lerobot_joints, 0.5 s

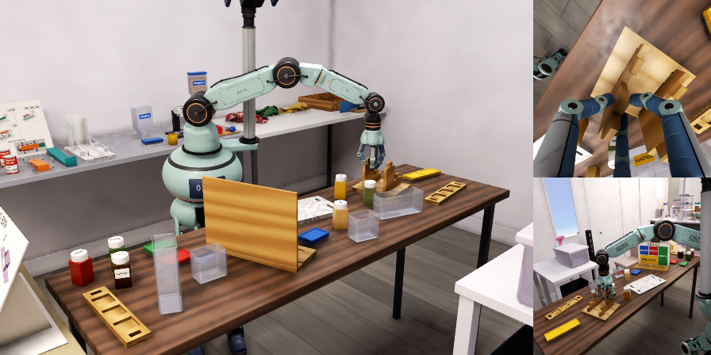R joints -70 60 54 -8 64 36, 219 634 899, 1 1 -100, 80 60 1, 26, tips 0 -22 146, 18 10 146, -18 10 146. Torso joints 282. Base. Camera 1918 -213 1470, -92 23 -31, 25 97 -2
{"j1.pos": -69.6, "j2.pos": 59.6, "j3.pos": 53.8, "j4.pos": -8.2, "j5.pos": 63.5, "j6.pos": 36.0, "grip.pos": 18, "thumb_x.pos": 0.0, "thumb_y.pos": -21.8, "thumb_z.pos": 146.4, "index_x.pos": 18.0, "index_y.pos": 10.4, "index_z.pos": 145.9, "middle_x.pos": -18.0, "middle_y.pos": 10.3, "middle_z.pos": 145.9, "t1.pos": 282.0, "forward.pos": 0.0, "left.pos": 0.0, "turn_left.pos": 0.0}

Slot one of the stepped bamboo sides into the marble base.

{"j1.pos": -69.5, "j2.pos": 59.6, "j3.pos": 53.9, "j4.pos": -8.2, "j5.pos": 63.4, "j6.pos": 36.0, "grip.pos": 9, "thumb_x.pos": 0.0, "thumb_y.pos": -16.1, "thumb_z.pos": 146.5, "index_x.pos": 11.7, "index_y.pos": 6.6, "index_z.pos": 146.8, "middle_x.pos": -11.7, "middle_y.pos": 6.6, "middle_z.pos": 146.8, "t1.pos": 282.0, "forward.pos": 0.0, "left.pos": 0.0, "turn_left.pos": 0.0}
